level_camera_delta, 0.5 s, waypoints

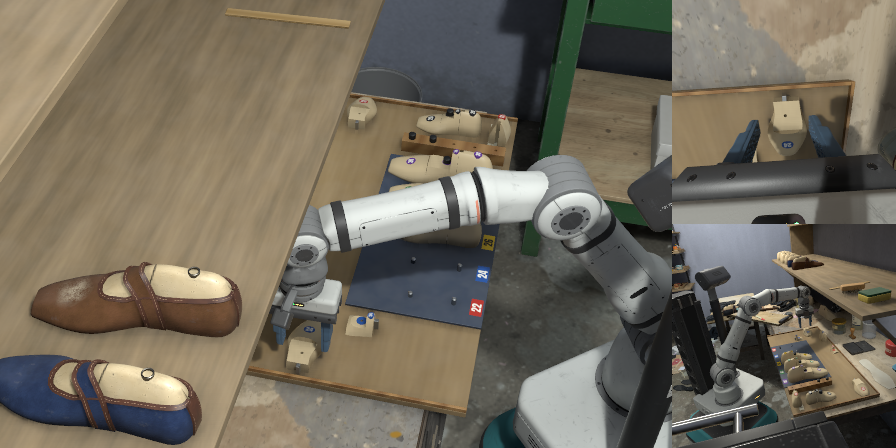R -44 1228 1007, 0 100 0, -98 0 21, 59. Base. Camera 1293, 0 70 72, 100 0 0

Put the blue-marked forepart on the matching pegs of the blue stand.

R492502486500500500500 B500500500
